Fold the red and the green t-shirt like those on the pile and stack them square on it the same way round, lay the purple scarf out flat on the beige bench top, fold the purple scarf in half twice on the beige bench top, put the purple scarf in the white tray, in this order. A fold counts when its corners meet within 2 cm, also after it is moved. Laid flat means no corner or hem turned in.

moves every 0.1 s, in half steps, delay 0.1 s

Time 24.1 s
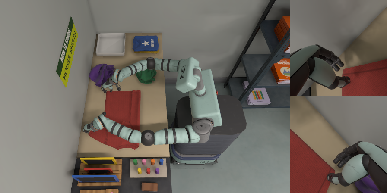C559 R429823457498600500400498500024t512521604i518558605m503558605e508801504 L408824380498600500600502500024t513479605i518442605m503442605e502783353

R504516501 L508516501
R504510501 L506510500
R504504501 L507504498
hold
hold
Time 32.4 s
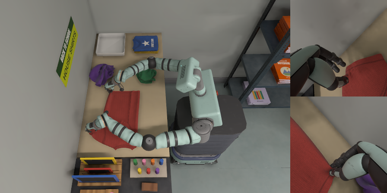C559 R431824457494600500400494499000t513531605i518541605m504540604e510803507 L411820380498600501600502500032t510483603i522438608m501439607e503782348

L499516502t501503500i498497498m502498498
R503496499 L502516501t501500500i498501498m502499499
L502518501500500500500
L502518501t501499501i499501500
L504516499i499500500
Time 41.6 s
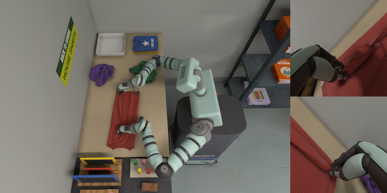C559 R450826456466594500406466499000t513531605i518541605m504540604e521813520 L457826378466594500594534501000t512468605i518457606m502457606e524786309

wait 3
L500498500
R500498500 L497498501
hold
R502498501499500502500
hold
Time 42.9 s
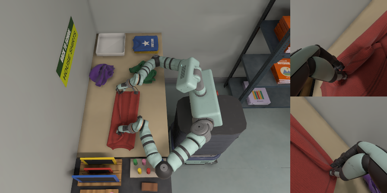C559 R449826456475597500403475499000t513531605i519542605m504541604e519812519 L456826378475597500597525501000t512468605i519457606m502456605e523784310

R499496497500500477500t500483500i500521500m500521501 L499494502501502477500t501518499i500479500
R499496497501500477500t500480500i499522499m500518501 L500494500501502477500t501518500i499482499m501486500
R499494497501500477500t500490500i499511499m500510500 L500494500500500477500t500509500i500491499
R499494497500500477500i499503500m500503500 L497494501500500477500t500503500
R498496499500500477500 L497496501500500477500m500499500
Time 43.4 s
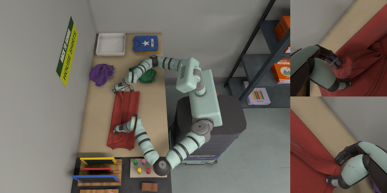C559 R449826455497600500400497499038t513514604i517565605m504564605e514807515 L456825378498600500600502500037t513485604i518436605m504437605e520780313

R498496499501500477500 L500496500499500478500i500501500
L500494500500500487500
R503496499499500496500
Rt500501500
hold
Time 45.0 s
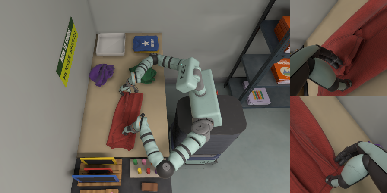C559 R462826453510600500400510500036t513515604i517564605m504563605e515803517 L473826377510600500600490501036t513485604i518437605m504436605e524776309

R527478503 L532480500
R521466505 L525470502
R517464506 L516470501
R511472506 L512476502
R505482504 L506486500
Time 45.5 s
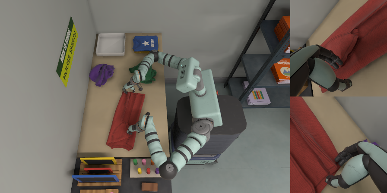C559 R469821454510600500400510500036t513515604i517564605m504563605e516798520 L480821377510600500600490501036t513485604i518437605m504436605e527772307

hold
hold
L502496501
hold
hold
R503492499e501492498 L504492501
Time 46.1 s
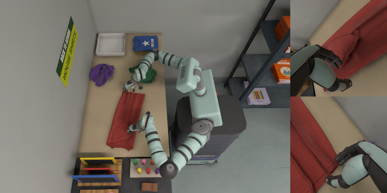C559 R469819455510599500401510500036t513515604i517564605m504563605e516796521 L481819377510599500599490501036t513485604i518437605m504436605e527771307

R503478499501500503500e506464502 L504478501499500502500e502484505
R504462499e513438505 L504464499e507468504
R506452500e518428502 L506452500e511460506
R506444502e520426498 L504444499e512454508
R504442501e518428496 L502444501e512452508
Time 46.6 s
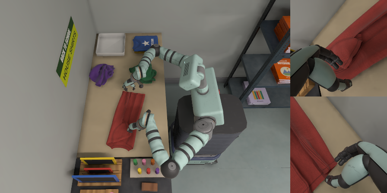C559 R469812455509600501400509500036t513515604i517564605m504563605e518783522 L481812377509600500600491501036t513485604i518437605m504436605e529764307

R502450501e516438495 L502450501e510454508
R500460500e515452494 L500460500e510462508
R500460500e515452494 L500460500e510462508
R502458501499500502500e515452493 L502458501e510460508
R503456499e515452493 L504458501e510460508
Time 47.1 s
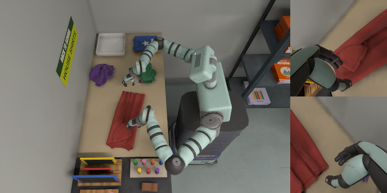C559 R469797455509600501400509500036t513515604i517564605m504563605e524762520 L481798377510600500600490501036t513485604i518437605m504436605e534748309

R503458499e514450490 L502458501e510460508
R502460501e511452491 L500458500e508460509
R500464500501500498500e510458491 L500462500e508466509
R500466500e510460491 L500466500e506470508
R500470500e511462491 L500470500500500500500e506470508
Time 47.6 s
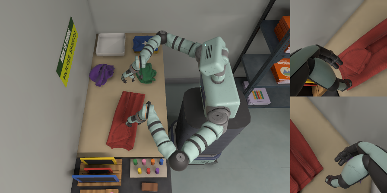C559 R470788455509600500400509500036t513515604i517564605m504563605e527751519 L481788377510600500600490501036t513485604i518437605m504436605e536739311

R502482501e509472492 L502482501e504480508
R502494501e504488495 L502492501500500500500
hold
hold
hold
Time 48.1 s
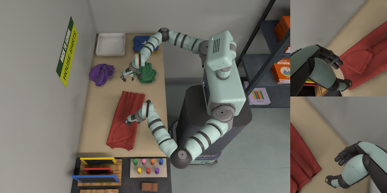C559 R469785455510600501400510500036t513515604i517564605m504563605e529745518 L481785377510599500599490501036t513485604i518437605m504436605e537735312

L504494501
R504492499500500500500 B501499500
B505490500
B511476501
R498500512498500499500 B517464502
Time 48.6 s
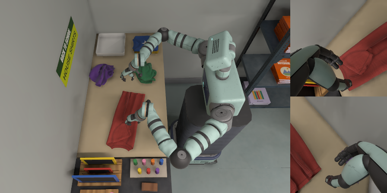C559 R469784455509600501400509500036t513515604i517564605m504563605e528745519 L481784377510600500600490501036t513485604i518437605m504436605e536735313

R495504520 B520458501
B520459501
B516467501
B509481501
hold
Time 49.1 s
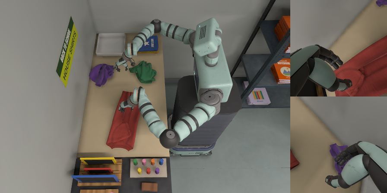C559 R457785478510599499401510499036t513515604i517564605m504563605e518745539 L469785400511599499599489502036t513485604i518437605m504436605e527735333

hold
hold
hold
hold
hold
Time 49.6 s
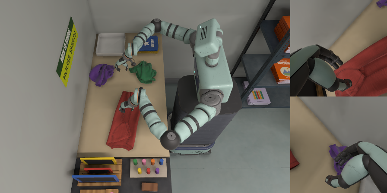C559 R458784476510600501400510499036t513515604i517564605m504563605e517745540 L470784398510600500599490502036t513485604i518437605m504436605e527734334

hold
hold
hold
hold
R511498499500494500500 L494498517500508500500
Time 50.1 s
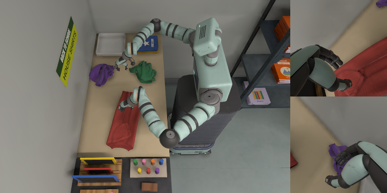C559 R458784477510600500400510499036t513515604i517564605m504563605e517745541 L470784399510599500599490502036t513485604i518437605m504436605e527734335

R522500497499486502500 L487498533501518503500
R530500493499480504500 L482500547501526503500
R535502489497476501500 L481502555501532503500
R536504487497474501500 L481506555501534503500
R536508487499474504500 L480508552503534503500
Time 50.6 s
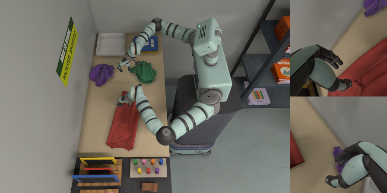C559 R464785475508600501402508483036t513515604i517564605m504563605e520747545 L465785410509600498597491480036t513485604i518437605m504436605e521739342

R534510486499474504500 L483508551502534505500
R533512484499474502500 L483510549502534505500
R533512484499476502500 L486514548503532503500
R531514483497476501500 L486516546503532503500
R529516482497474501500 L489516545503534503500
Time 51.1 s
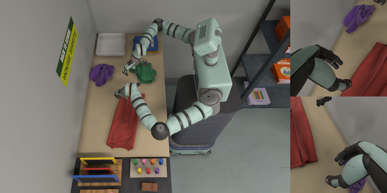C559 R472789471505600502408505461036t513515604i517564605m504563605e522750548 L460789423506600498588494452036t513485604i518437605m504436605e517745349

R529518482499474502500 L490518543503534503500
R527520482499474502500 L492520542502534505500
R525520481497474503500 L493520540502534505500
R524522479497474503500 L496522537503534503500
R524522481499476502500 L497522535503532503500
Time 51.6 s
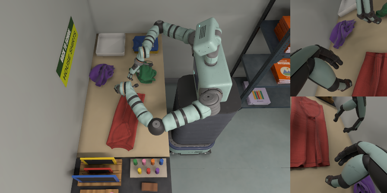C559 R479795466502600501420502440036t513515604i517564605m504563605e524756549 L456795435503600499568497426036t513485604i518437605m504436605e513752358

R522524480499476502500 L497522533501532504500
R520524479499474502500 L500524532501534504500
R520526479497474501500 L502526530501534503500
R518528479497474501500 L503528528502534501500
R517532476500474500500 L504532527502534501500
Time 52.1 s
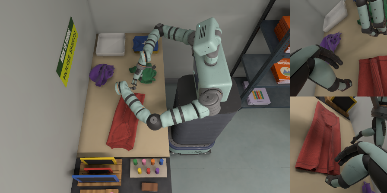C559 R485802461500600500437500422036t513515604i517564605m504563605e525763548 L455803444500600500541500409036t513485604i518437605m504436605e511759368

R515536474500474500500 L504536525499534502500
R515542474500474500500 L507542523499534502500
R515546474500474500500 L507544523500534500500
R512548472500474500500 L507548522500534500500
R511548474500474500500 L509546518499532502500
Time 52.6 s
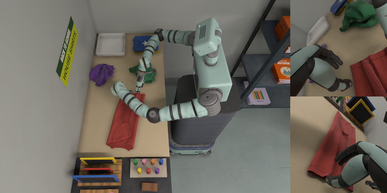C559 R488814454500600500459500409036t513515604i517564605m504563605e525770543 L456814452501600500509500400036t513485604i518437605m504436605e511766382

R510538478500480500500 L510538514499526502500
R506524483499486502500 L508524509499516502500
R505510491 L508510503500508500500
hold
R503498499
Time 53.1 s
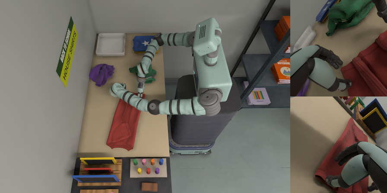C559 R490824449499600500475500403036t513515604i517564605m504563605e524776538 L457824455501600500488500401036t513485604i518437605m504436605e513768394

L503496497499500502500
hold
hold
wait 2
L505494498
hold
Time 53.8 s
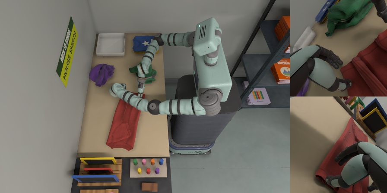C559 R490824449499600500474500403036t513515604i517564605m504563605e524776538 L457824455500600500488500401036t513485604i518437605m504436605e513768394

L505496498
L505496498
hold
hold
R501500498500498500500 L505500498500502500500
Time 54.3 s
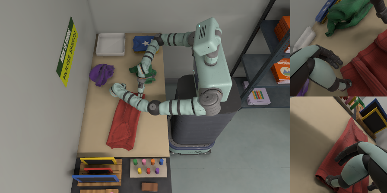C559 R490824449499600500474500403036t513515604i517564605m504563605e524776538 L457824455500600500488500401036t513485604i518437605m504436605e513769393

R501506496 L506506496500504500500
R502512494501498498500 L504510495500504500500
R502512494501496498500 L502512494500506500500
R501508496500496500500 L502510494
R501506498 L506506496500502500500
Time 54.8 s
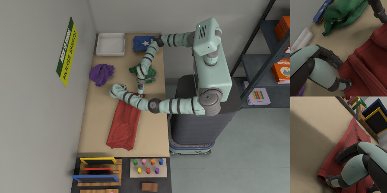C559 R490827448501600500477500403036t513515604i517564605m504563605e524777537 L457827454500600500484500401036t513485604i518437605m504436605e513769397

R501502498 L506500496500502500500
hold
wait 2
R503498499 L505498498
R503500499 L505500498
R503500499 L505502498
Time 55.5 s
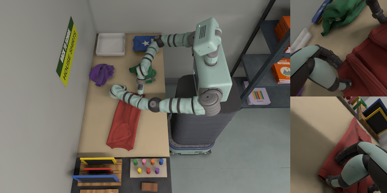C559 R489828448500600500477500403036t513515604i517564605m504563605e524778537 L457828454500600500483500401036t513485604i518437605m504436605e513769398

R503500499 L505502498
L505502498
R501500498t500500501 Lt500499500
R501502498 Li500499500
Ri501500500
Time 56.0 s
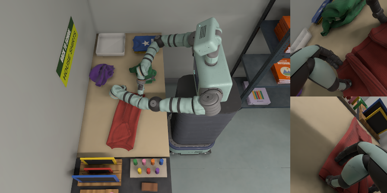C559 R490828448500600500477500403036t513515604i517564605m504563605e524778536 L458828454500600500483500401036t513486604i518437605m504437605e514768399

hold
L505502498
hold
R502502501m500501501
hold
Lm500499500
Rt500500499
Ri499500500 Li500498500
hold
Rt500502500i500498500m500498500 Lt500498500i500500501m500500501
Rt500504500i500495500m500495500 Lt500495500i500504500m500504500
Rm500495500
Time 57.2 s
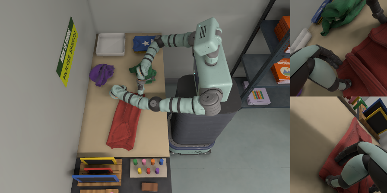C559 R490828448500600500478500403035t513515604i518563605m504563605e524778536 L458828454500600500483500401036t513485604i518436605m503437605e514768399

Rt500504500i500495500m500495500 Lt500495500i500506500m500504500
Rt500504500i500495500m500495500 Lt500496500m500504500
Ri500495500m500495500 L504502495t500496500i500505500m500504501
Rt500504500i500495500m500495500 Lt500496500i500506500m500504501
Rt500504500i500495500m500495500 Lt500495500i500506500m500504501
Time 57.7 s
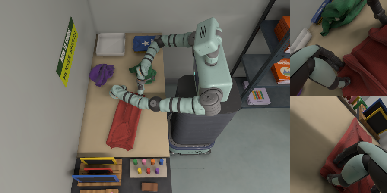C559 R490828448500600500478500403022t513520604i518555605m504555605e524778536 L458828454500600500483500401023t513480605i518444605m503444605e514768399

Rt500504500i500495500m500495500 Lt500495500i500505500m500505500
Rt500504500i500494500m500495500 L503504497t500495500i500506500m500505500
Rt500505500i500494500m500494500 Lt500495500i500506500m500505500
Rt500505500i500494500m500494500 Lt500494500i500506500m500504501
Rt500505500i500493500m500494500 L504502495t500494499i500507499m500505500
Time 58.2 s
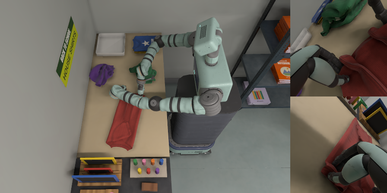C559 R490828448500600500478500403013t512523605i518549606m504548606e524778536 L458828454500600500483500401013t513476605i518450606m503450605e514768400

Rt500506500i500492499m500494499 Lt500493499i500507499m500505500
Rt500506500i500492498m500494499 Lt500492499i500507499m500506500
Rt501507499i500492497m500493499 Lt500497499i500505499
Rt501502499i500494498 Li500502499m500506499
Rt501511497i499494498m500497498 Lt500494499i499504499m500502499
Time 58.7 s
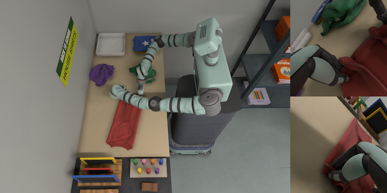C559 R490828448500600500477500403004t512525605i518542605m503542606e524778536 L458828454500600500483500401007t512474605i518455606m503455606e514768399

R500502500t502520493i498489495m501495496 Lt501485496i499509497m500504498
Rt503527490i497485493m501493495 Lt502477492i498514494m501506496
Lt503474490i498516493m501507496
L505502498i499515493
Rt503526490i497485493m500492496
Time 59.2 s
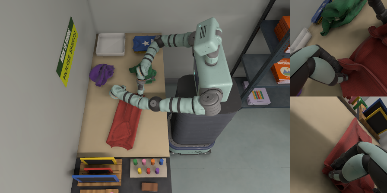C559 R490828448500600500477500403002t512526605i519540605m504542605e524778536 L458828454500600500483500401002t512472605i517457605m504457605e514768399

hold
hold
Rt503527490m500491496 Lm500507497
hold
Lt502475490
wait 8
R501490503 L501490503500498500500
R501476509 L499476508500496500500
R502464518m499491495 L501462517500494500500
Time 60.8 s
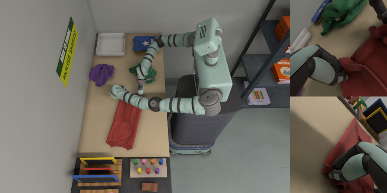C559 R489827448500600500477500403002t512526605i518540605m505542606e524778537 L457828454500600500484500401002t513472605i518458605m505457605e514768399

R504458527500502500500 L506454525
R507458534i498485492 L512456534
R512460540 L514460539
R511464542 L514462541
R511466542i498484492 L514464541
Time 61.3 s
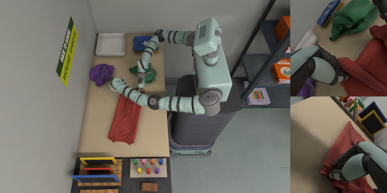C559 R490817456500600500477500403002t512527605i518541605m503542606e526771545 L458818463500600500486500401002t513472605i518458605m505457605e513764401

R511468542 L513466542
R510470544 L513468542
R510470544 L513468542
R511472542 L514470541
R509478535 L514478532
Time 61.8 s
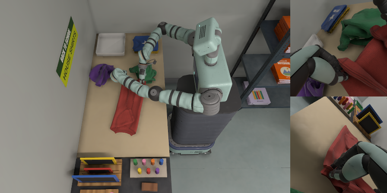C559 R493809469500600500477500403002t512527605i518541605m503542606e532763555 L460809475501600500486500401002t513472605i518458605m505457605e514757413

R507486523 L514486520
R503492510 L511492506
L507494498
hold
hold
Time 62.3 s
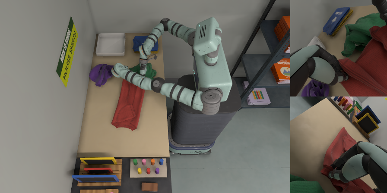C559 R494806475500600500477500403002t512527605i518541605m503542606e535760560 L462806481500600500486500401002t513472605i518458605m505457605e518752421

hold
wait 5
R503496499
hold
hold
hold
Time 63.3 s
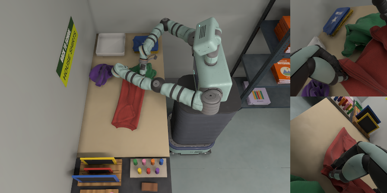C559 R494806475500600500477500403002t512527605i518541605m503542606e535759560 L462806481500600500486500401002t513472605i518458605m505457605e518752422

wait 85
R498484482 L501482485e485508463
R493470466 L496468473e473510438
R487460451502500501500 L493462458e475500437
R486456442 L490454448e481492443
R488458435 L490456444502500501500
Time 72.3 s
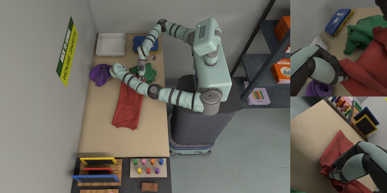C559 R491800467500600501477501403002t512527605i518541605m503542606e530758555 L459800475500600500486500401002t513472605i518458605m505457605e513753411

R489462433502500501500 L490460442504500499500
R488464430504500499500 L491462434506500500500
R487466428506500500500 L491466427507500498500
R488470424508500501500 L490472423507500498500
R490476425507500498500 L488476422507500498500
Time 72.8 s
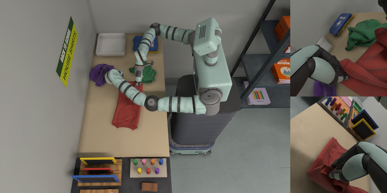C559 R487791448501600505477505403002t512527605i518541605m503542606e517753539 L456790457500600505487505401002t513471605i518458605m505457605e508753392

R490484425507500498500 L490484423509500499500
R489494427509500499500 L490494425509500499500
R489504427509500499500 L490506425509500499500
R488514424508500501500 L490514425510500497500
R487522426508500501500 L490522425510500497500
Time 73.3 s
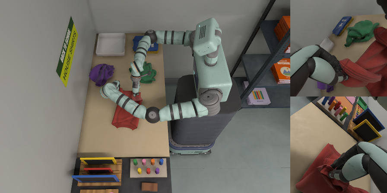C559 R484790428504599513477514404002t512527605i518540605m503542606e508748516 L452790436501599513487513402002t513471605i518458605m505457606e509756376

R488528428509502499500 L488528428509500499500
R491532434509500499500 L489532433511500499500
R492536438509500499500 L492536438511500499500
R490544442509500499500 L492542442509500499500
R491552446509500499500 L493548445509500499500
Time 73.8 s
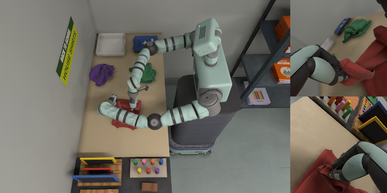C559 R480799409506597523477524406002t512527605i518540605m503542606e507749492 L448799417503597523487524404001t513471605i518458605m505457606e512761369

R493558453511500499500 L496556454511500499500i498515493
R494558462511500499500 L501542473
R498536480 L507514492500500500500i498515493
Le496488518
hold
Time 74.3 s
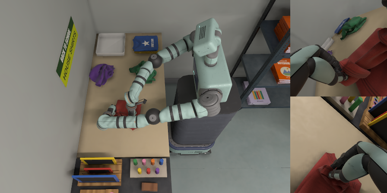C559 R478812398507595531478532408002t512526605i518540605m503541606e514755470 L446810409504595530487530405001t512471605i517457606m505457606e510760377

hold
R501498503
hold
hold
hold
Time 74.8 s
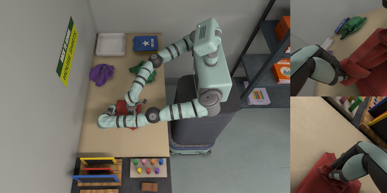C559 R478812398507595531478531408002t512526605i518540605m503541606e514755470 L446810409504596529487529405001t513471605i518457606m505457606e510759378

hold
hold
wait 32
R503500503 L509500503e501506498
R503512503e499532497 L509514503501500498500e501538484
R504530501501500498500e496566501 L508530503e503578472
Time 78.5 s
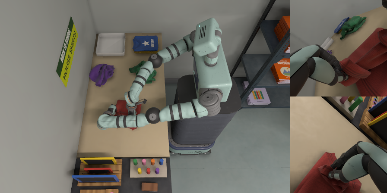C559 R478813399507595531478531408002t512526605i518540605m503541606e514755470 L447810409504596529487529405001t513471605i518457606m505457606e510760377

R502542501e491584501 L504542501e503598473
R499542502e490582505 L502540501e502594482
R501530504e490570505 L504528501e501582485
R503510503499500502500e495548502 L506508502e500552494
R506496502e501522496 L506492502501500503500e499516502
